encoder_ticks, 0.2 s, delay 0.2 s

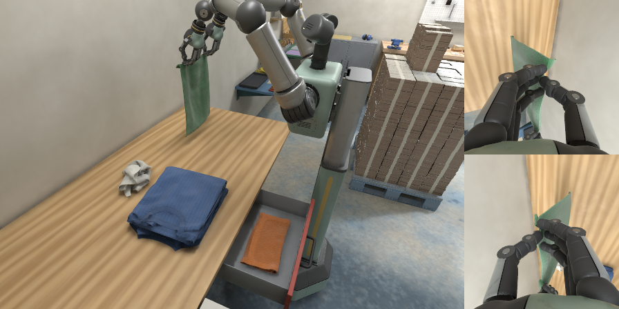R joints 149 10 -124 78 -70 38 -27, 631 -90 1307, 43 0 -90, -90 -3 -43, 1, tips 0 -7 144, 23 2 144, 0 12 148, -23 3 144. L joints 150 12 -126 80 -69 37 -25, 629 109 1305, 43 0 -90, 90 2 43, 0, tips 0 5 143, 23 -1 144, 0 -13 148, -23 0 144. Torso joints 725. Base. Camera -59 1190 1635, 32 -77 -55, -92 -40 3
3740,2163,633,2935,1251,2475,1738,1,0,-7,144,23,2,144,0,12,148,-23,3,144,3750,2188,619,2959,1259,2472,1765,0,0,5,143,23,-1,144,0,-13,148,-23,0,144,725,0,0,2048

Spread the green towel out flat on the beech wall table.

3661,2073,548,2736,1303,2511,1667,0,0,2,139,23,2,144,0,1,144,-23,3,144,3666,2102,553,2761,1296,2493,1685,0,0,-3,139,23,-1,144,0,0,144,-23,-1,144,725,0,0,2048
